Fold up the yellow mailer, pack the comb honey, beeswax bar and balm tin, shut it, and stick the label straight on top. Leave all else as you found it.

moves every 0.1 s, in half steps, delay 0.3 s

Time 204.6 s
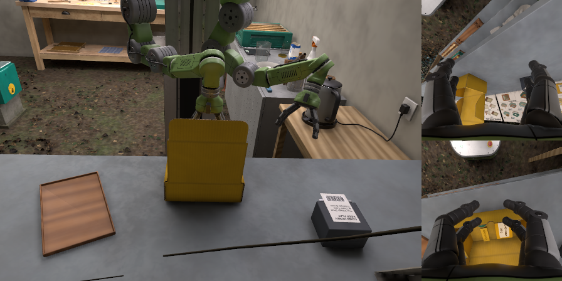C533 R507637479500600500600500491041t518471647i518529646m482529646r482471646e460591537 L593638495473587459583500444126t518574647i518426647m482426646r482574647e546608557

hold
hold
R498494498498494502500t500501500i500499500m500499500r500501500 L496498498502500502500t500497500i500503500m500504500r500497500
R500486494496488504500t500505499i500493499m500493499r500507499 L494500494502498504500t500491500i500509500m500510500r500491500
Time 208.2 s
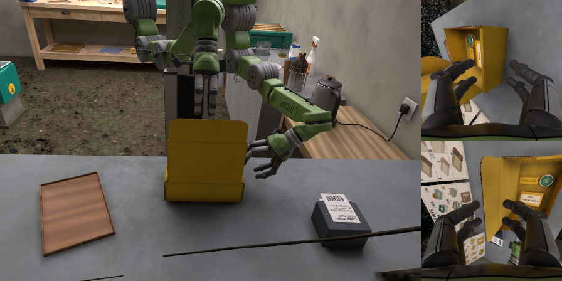C533 R503590426502588452495548588039t518472646i518528646m482528646r482472646e468577512 L545648446428569497569572503060t518538647i518462647m482462647r482538647e555594517

R498510500
R498504502
hold
hold
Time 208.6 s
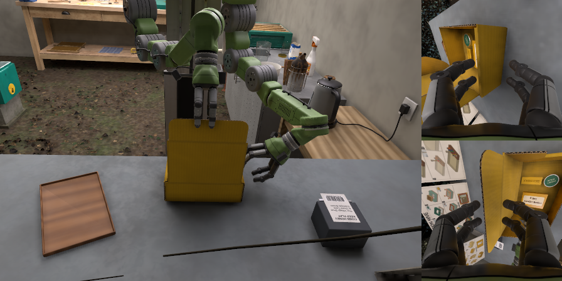C533 R503597423503588453495547588039t518472646i518528646m482528646r482472646e467579511 L543651446428570496570572504060t518538647i518462647m482462647r482538647e554596517

hold
hold
hold
L496496504
hold
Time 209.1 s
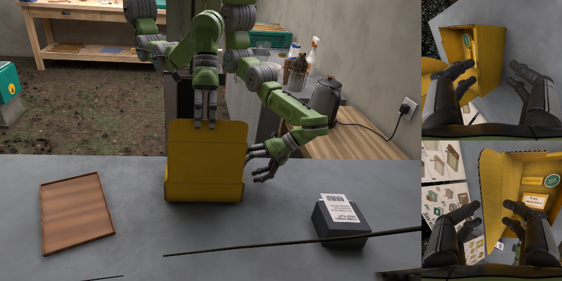C533 R503597423503588453495547588039t518472646i518528646m482528646r482472646e467580511 L543651446428570496570572504060t518538647i518462647m482462647r482538647e554597517

R498496504
hold
hold
Rt500505500i500496500m500496500r500505500 L498502502
L500506502
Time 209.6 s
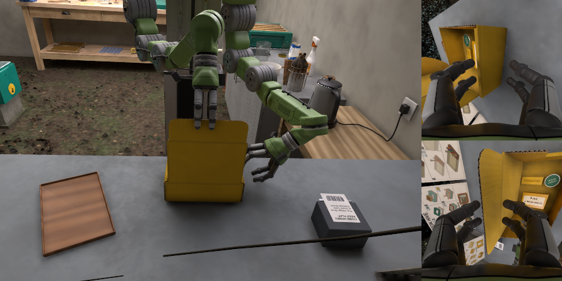C533 R503597423503588453495547588039t518472646i518528646m482528646r482472646e467580511 L543651446428570496570572504060t518538647i518462647m482462647r482538647e554597518

Rt500505500i500496500m500496500 L500510502
Rt500505500i500496500m500496500r500504500 L500514502
Rt500505500i500496500m500496500r500504500 L498516502
Rt500505500i500496500m500496500r500504500 L496518504500500500500
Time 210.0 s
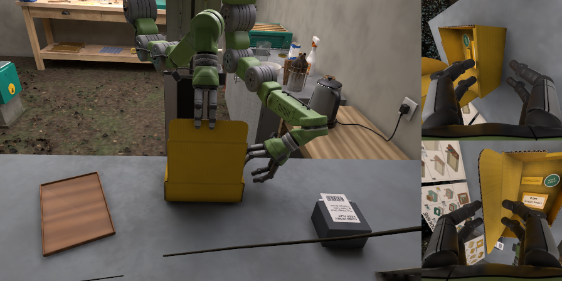C533 R503597423503588453495547588033t518476646i518525646m482525646r482475646e467580511 L543652446428570496570572504060t518538647i518462647m482462647r482538647e554597517

Rt500505500i500496500m500496500r500504500 L494518504
Rt500505500i500496500m500496500r500504500 L494518504i500505500m500505500
Rt500505500i500496500m500496500r500504500
Rt500505500i500496500m500496500r500504500 Li500509501m500509500
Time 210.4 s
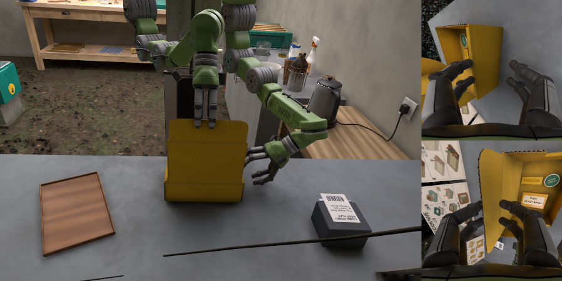C533 R503597423503588453495547588022t518482646i518521646m482521646r482480646e467580511 L544655446428569496569572503064t518538647i518458646m482458647r482538647e555598517

Rt500505500i500496500m500496500r500504500 Li500510501m500510500
Rt500505500i500496500m500496500r500504500 Li500511501m500511500
R498500500t500505500i500496500m500496500r500504500 Li500513501m500512500
Rt500505500i500496500m500496500r500505500 Li500513501m500513500
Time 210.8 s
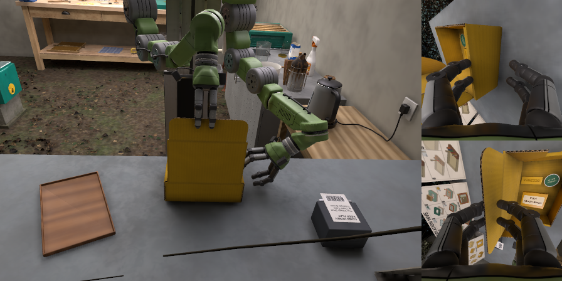C533 R503597423503588453495547588011t518488647i518516646m482516646r482484646e467580511 L544655446427568496568573503067t518538647i518456646m482456646r482538647e555598516

Rt500501500i500496500m500496500r500505500 Li500514500m500514500
Rt500500499i500501500m500501500r500505500 Li500515500m500514500
Rt500500499m500501500r500505500 Li500516500m500515500
Rt500507497i500493497m500493497r500506497 Li500516500m500515500
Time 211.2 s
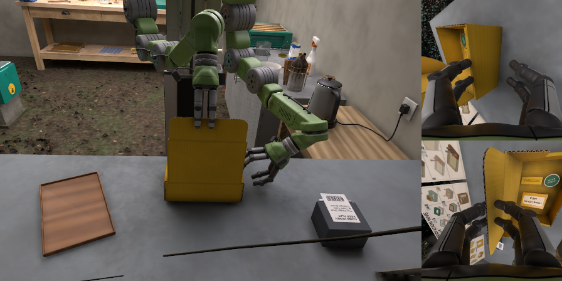C533 R503597423503588453495547588003t518493647i518512646m482512647r482489646e467580511 L544655446427568496568573503066t518538647i518457647m482457646r482538647e555598516

R500500498t500515493i500478490m500478490r500517490 Li500517499m500516499
R500502496t500523488i500468482m500467482r500528482 Li500517499m500516499
Rt500524486i500466479m500466479r500530480 Li500518499m500517499
Ri500468480
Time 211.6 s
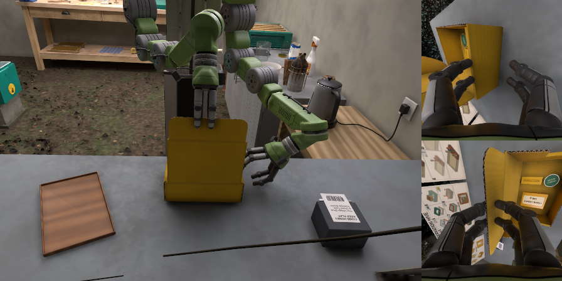C533 R503597423503588453495547588002t518494646i518512646m482512647r482493647e467580511 L544655446427568496568573503064t518538647i518458647m482458647r482538647e555598516

Rm500468480 Li500518498m500517498
Li500518498m500517498
R500498498496500500500 Li500519498m500517498
R500500498492500498500 L494520504m500517498
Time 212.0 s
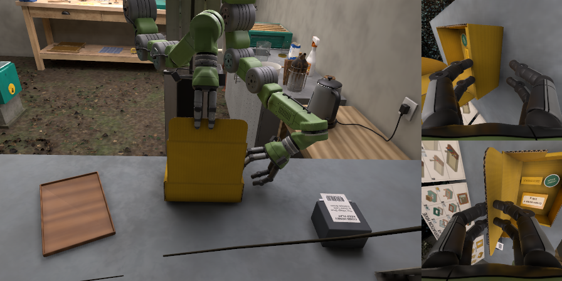C533 R503598423503589454495546588000t518495646i518509646m482509646r482495645e467579510 L544655446427568495568573503063t518538647i518459647m482460647r482538647e555598516

R500506498486502499500 L496522504i500519498
R500512496476502497500 L496524506m500518498
R500520496468500498500 L496526506
R500530496464500498500 Li500520498
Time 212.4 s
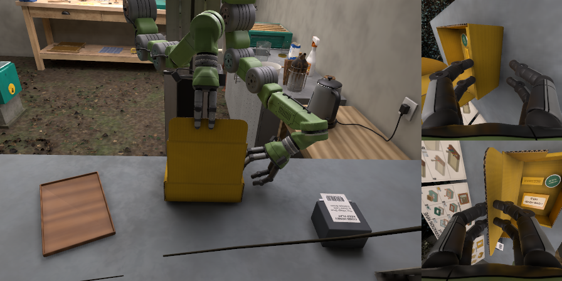C533 R503598423503588452495548587000t518495646i518509646m482509646r482495645e467580511 L544654446427568495568573503062t518538647i518460646m482460647r482538647e555598516

R500542496464500498500
R500554494464500498500 Li500521498m500519498
R499566490464500498500i500470482
R501572488464500500500
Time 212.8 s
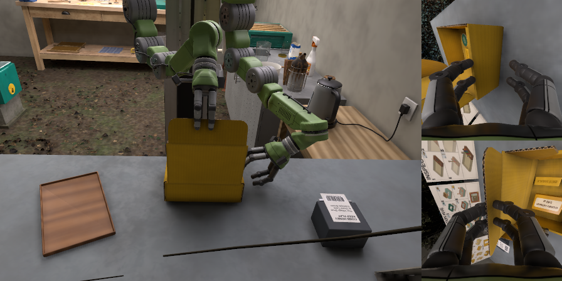C533 R503599422504576435496565576000t518495646i518509645m482509645r482495645e466592517 L544655446426568495568574502063t518538647i518460646m482460647r482538647e556598516

R501570486464500500500i500469480 Li500522498
R499568486466500498500i500467479m500467479r500527483 Lm500520497
R499562486470500498500 Li500523497
R499552490480500499500
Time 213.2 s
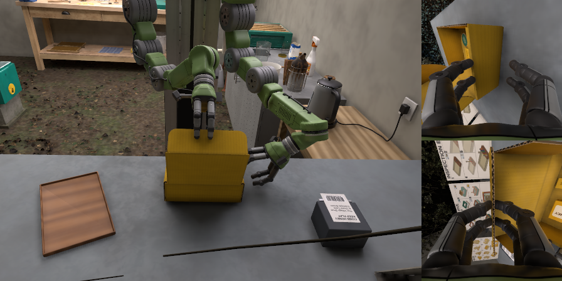C533 R503605421505558419498581558000t518496646i518508645m482508646r482496644e462609528 L544655446426568495567574503063t518538647i518460646m482460647r482538647e556598516

R500540494490500501500t500521488i500466477m500465477
R500530496 Li500524497m500520497
hold
R500522498504500502500 Lm500520498
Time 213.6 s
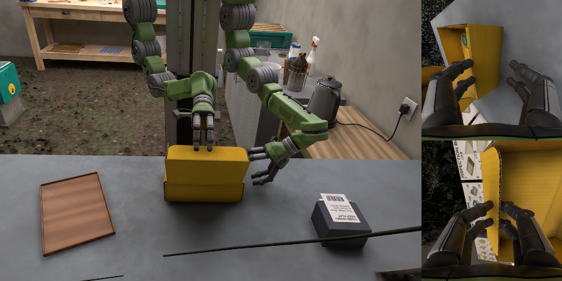C533 R503615418505535406499594535000t518497645i518510647m482510647r482496644e458618535 L544655446426567495567574502062t518538647i518460646m482461646r482538647e556598516

Li500524497
R500522498t500520488i500465475m500465475r500526484 Lm500521498
Li500525497
R500522500508500502500t500513493i500477487m500477487r500517491 Lm500521497
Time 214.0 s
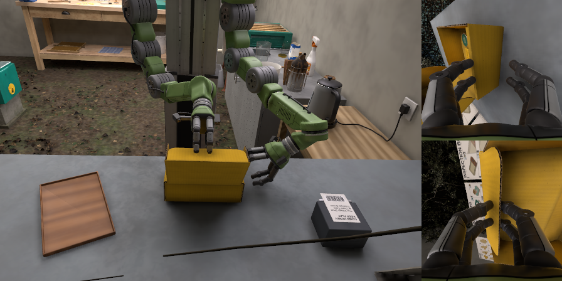C533 R503616418505532405499595532000t518497645i518510647m482510647r482496644e457619536 L544654446426568495567574502062t518538647i518460646m482461646r482538647e556598516

R500520506512500501500t500502499i500496498m500496498r500503499
R499514512516500501500t500499500i500501500m500501500r500499500 Li500525496m500521497
R499504518522502503500t500499500i500501500m500501500r500499500
R497494522528502502500t500499500i500501499m500501499r500499500
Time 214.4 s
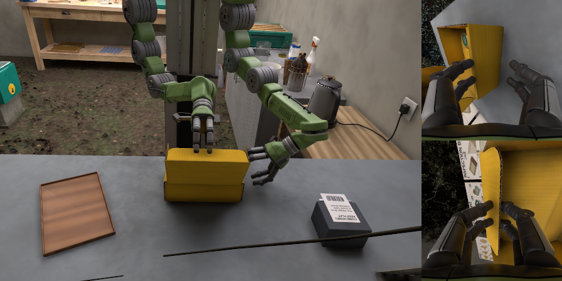C533 R503616418505532405499595532000t518497645i518510647m482510647r482496644e457619536 L544654446426567495567574502062t518538647i518461646m482461647r482538647e556598516

R498486526534500502500t500499500i500501499m500501499r500499500
R498484526538500502500t500492500i500506499m500506499r500492501 Li500526496
R500482526540500504500t500483500i500513499m500513499r500483501
R500480526542500503500t500476499i500516499m500516499r500477501
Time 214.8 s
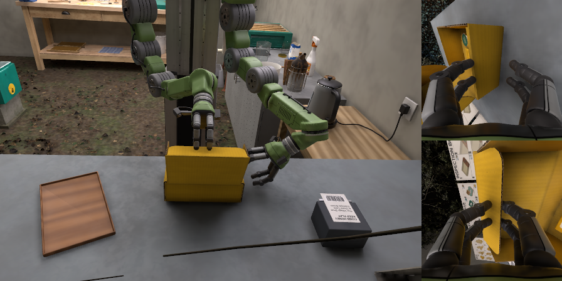C533 R503616422504541409498591541003t518494646i518513648m482513648r482493644e458617536 L544654446426567495567574502061t518538647i518461646m482461647r482538647e556598516

R497482524542500501500t500476499i500514500m500514500r500476501
R499484520540500502500t500489500i500507500m500507500r500480500
R499486512540500504500t500500501r500495500e517442453
R498486500538500504500t500505501r500504500e517436449
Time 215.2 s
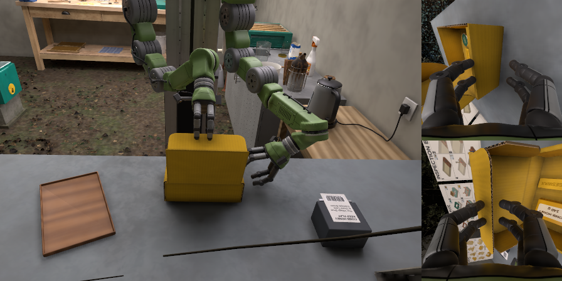C533 R503612428504563422497578563024t518480646i518521646m482521646r482482645e462608530 L544654446426567495567574502061t518538647i518461646m482461647r482538647e556598516

R501490484532500502500r500507501e513434449 Li500527496m500522497e492516506
R501496476524500501500e507446457
R499498484r500503500
R500500494504498500500
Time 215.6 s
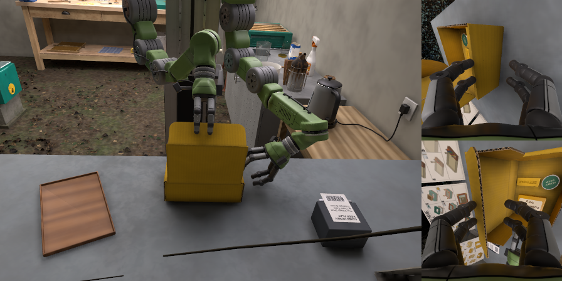C533 R502608433502584446496555584048t518467646i518531646m482531646r482464646e465597521 L544654446426567495567574502061t518538647i518461646m482461647r482538647e556598516

L494526506
hold
hold
hold
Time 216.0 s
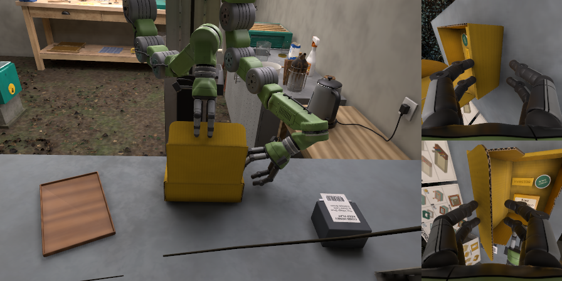C533 R503608430502589455496545589046t518469646i518531646m482531646r482469646e466589515 L544654446426567495567574502061t518538647i518461646m482462647r482538647e556599516

R502502496
hold
hold
hold
R499508490502500500500t500495500i500505500m500505500r500495500 Lm500521496
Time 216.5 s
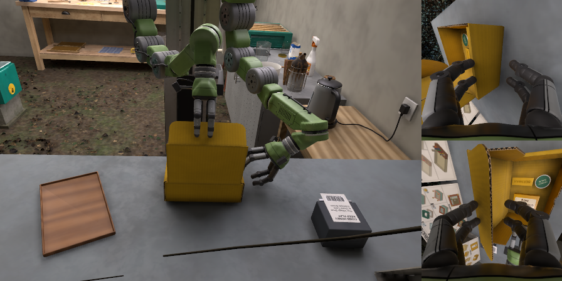C533 R503608430503589455495545589046t518469646i518531646m482531646r482469646e466589515 L543654446426567495567574502061t518538647i518462646m482462647r482538647e555599516

R499512480504500500500t500490500i500511500m500511500r500489500
R500520470506500500500t500485500i500516500m500516500r500485500 Li500527495
R502524466506500500500t500483500i500518500m500518500r500482500 Lm500520497
R502534474506500502500
R501540486506500502500i500507500
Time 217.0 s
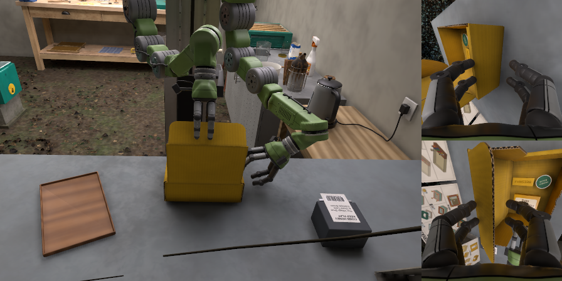C533 R503609428502590456495544590055t518464646i518535646m482535646r482465646e466588514 L543654446426567495567574502061t518538647i518462646m482463646r482538647e555599516

R498536508508500500500
R498526528508500500500 Li500526496m500519497
R497512544508500500500
R499502552508500500500
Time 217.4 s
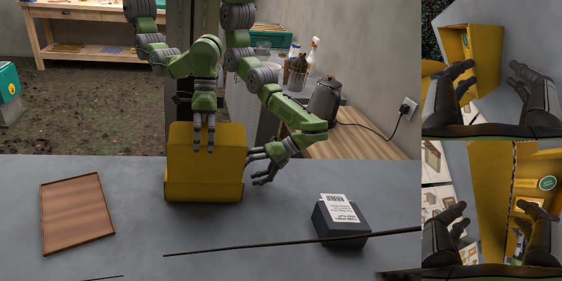C533 R503614424502592460495540592087t518448646i518551646m482551647r482448647e467586510 L543654446426567495567574502060t518538647i518462646m482463646r482538647e555598516

R499500556508500502500
R498502558512500501500
R497506556514500501500
R497510554516500501500 Lm500518497
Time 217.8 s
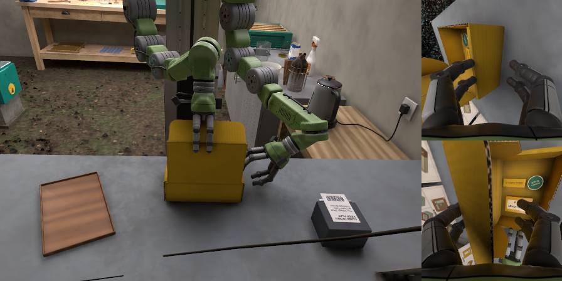C533 R502618432502594466495534594090t518446646i518553646m482553646r482447646e465590514 L543654446426567495567574502060t518538647i518462646m482463646r482538647e555598516

R497512554520500503500r500501500 L496528506504500494500
R497514552522500503500t501502500 Lm500518498
R499518546520500501500
R499522542520500501500t501503501r500503501
